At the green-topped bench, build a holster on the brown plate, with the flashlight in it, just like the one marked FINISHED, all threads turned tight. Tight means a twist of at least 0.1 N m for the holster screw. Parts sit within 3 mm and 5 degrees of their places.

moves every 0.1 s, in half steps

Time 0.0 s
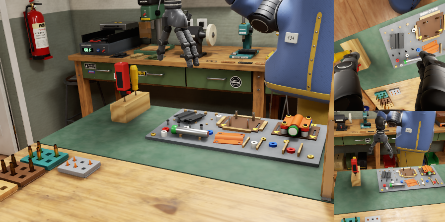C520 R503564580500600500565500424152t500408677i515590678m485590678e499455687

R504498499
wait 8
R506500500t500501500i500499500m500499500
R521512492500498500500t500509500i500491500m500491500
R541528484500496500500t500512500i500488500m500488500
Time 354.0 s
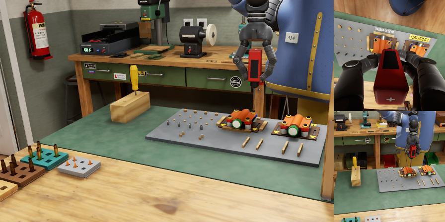C520 R570577558496599487594500466036t500471677i515529678m485530678e506452645

hold
hold
hold
hold
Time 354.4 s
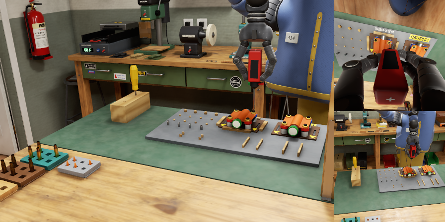C520 R570578558496599487594500466036t500471677i515529678m485530678e506452645

R502508501
hold
hold
hold
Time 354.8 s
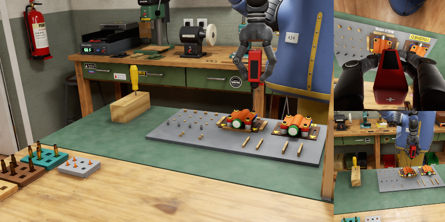C520 R570578558496599487594500466036t500471677i515529678m485530678e506453645

hold
hold
hold
hold
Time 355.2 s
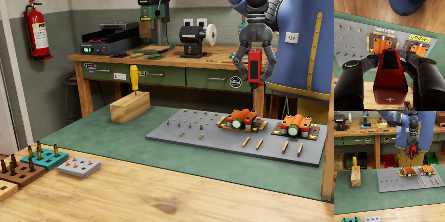C520 R570578558496599487594499466036t500471677i515529678m485530678e506453645

hold
R504506499
hold
R502506501
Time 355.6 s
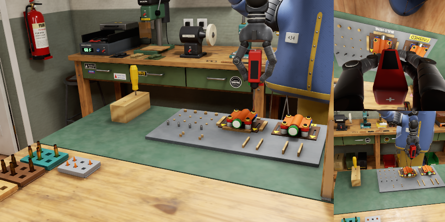C520 R570578558496599487594500466036t500471677i515529678m485530678e506453644

hold
hold
hold
R502508501
hold
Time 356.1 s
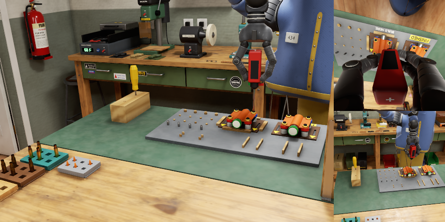C520 R570578558496599487595500468036t500471677i515529678m485531678e506453645

hold
hold
R502502501500500500500
R501498503500494500500
R501496503500488500500
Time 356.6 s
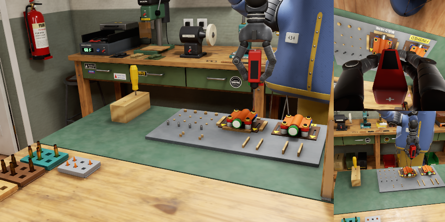C520 R570578558496599487596500471036t500471677i515529678m485530678e506453645

R502494501500486500500e494502513
R504490499500492500500
R504482499
R497466501
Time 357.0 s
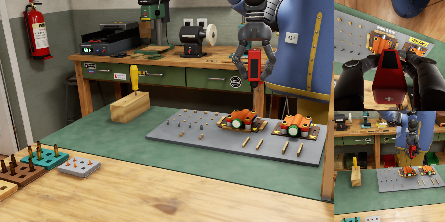C520 R569576558498599487597499477036t500471677i515529678m485530678e505453647

R483454507
R450456518e486496569
R418468526500502500500e475508586
R400482529500504500500e468520588
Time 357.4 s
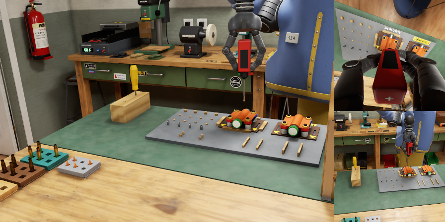C520 R559568562498599486597499476036t500471677i515529678m485530678e503452661

R398492530500506500500e469526583
R400496531501508503500e474528576
R400496531501508503500e479528573
R400496529499510502500e482528570
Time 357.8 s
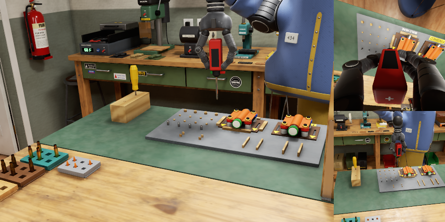C520 R535568569498599487596498472036t500471677i515529678m485530678e497458679

R400496531499510502500e483526566
R399496533501510503500e485526560
R400496531501512503500e487526555
R400496531501512503500e491526549
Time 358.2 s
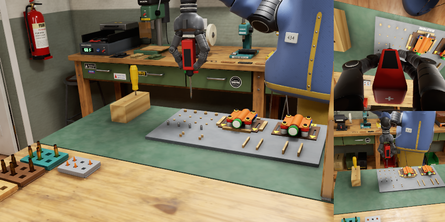C520 R512568576497599487593498464036t500471677i515529678m485530678e494463692

R398494530501512503500e492524546
R400494531501512504500e491524541
R400494531501510504500e492522537
R398496530499510502500e494520532
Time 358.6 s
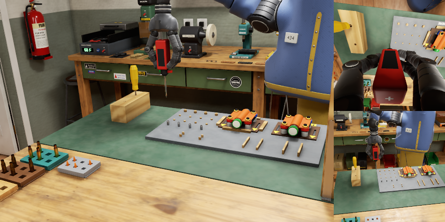C520 R489568583496599487590498457036t500471677i515529678m485530678e492468702

R399494529499510502500e494518525
R398494530501508503500e493518521
R400494531501506504500e495516515
R407494527501504504500e494514511
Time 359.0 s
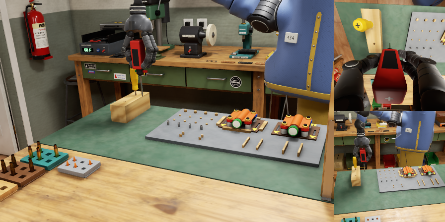C520 R468568589496599487588498452036t500471677i515529678m485530678e491472707

R417496524e494514505
R440504517501502503500e494514500
R463510509e492514499
R484504503e494508498
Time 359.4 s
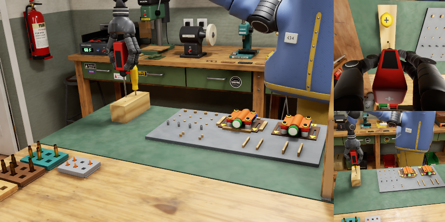C520 R451570594495599488587498450036t500471677i515529678m485530678e490475708

Re498504499
hold
hold
hold
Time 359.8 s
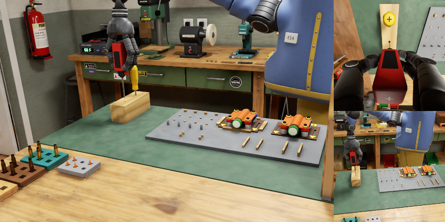C520 R450570594494599488587499450036t500471677i515529678m485530678e490475708

hold
R504504501
R504512501
R504514501
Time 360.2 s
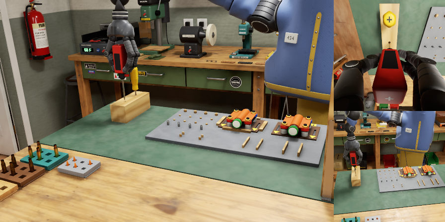C520 R450573595494599488587499450036t500471677i515529678m485530678e490475708

R504514501
R504526501
R504538499e489518496
R503546499e489520494
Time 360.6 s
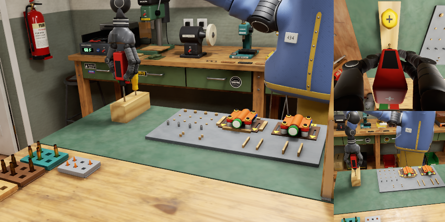C520 R450580595494599488587499450036t500471677i515529678m485530678e488478708

R503546499e487524494
R504540501
R504528501
R504512501
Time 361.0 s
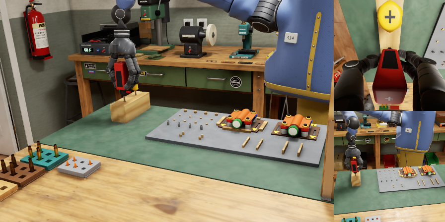C520 R450589595494599488587499450036t500471677i515529678m485530678e486482708

hold
R504494499
hold
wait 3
R502494501
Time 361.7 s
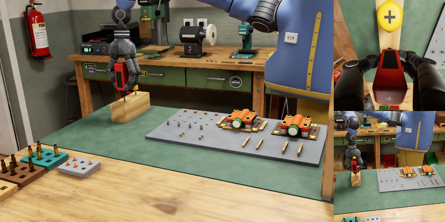C520 R450589595494599488587499450036t500471677i515529678m485530678e486483708

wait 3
Rt500511497i500491498m500491498
Rt500499500i500499500m500499500
Rt500499500i500501500m500501500
Rt500498500i500503500m500503500
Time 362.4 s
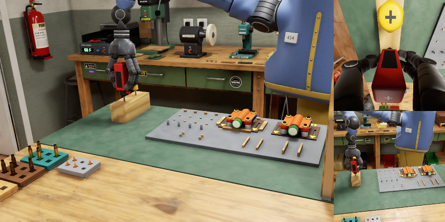C520 R450589595494599488587499450040t500468677i515531678m485531678e486483708

Rt500497500i500504500m500504500
Rt500491500i500508500m500508500
Rt500486499i500512500m500512500
Rt500489499m500509500
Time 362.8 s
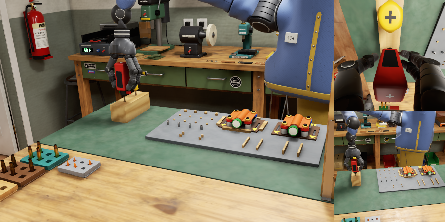C520 R450589595494599488587499450060t500458677i515540678m485541678e486483708

hold
hold
R504486499
R504464499
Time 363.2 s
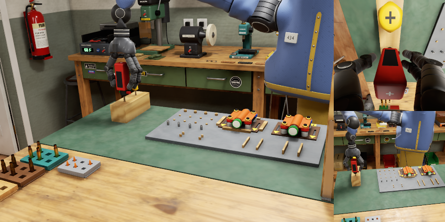C520 R450587595494599488587499450067t500454676i515544678m485543678e486482708

R504436499
R502412501e518464497
R502402501e521456494
R504402499502500501500e519460493
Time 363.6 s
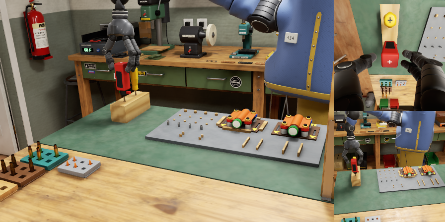C520 R450569595494599488587499450067t500454676i515544678m485543678e490475709

R504414499e515468492
R503434499e513476492
R503458499e508484494
R502482501
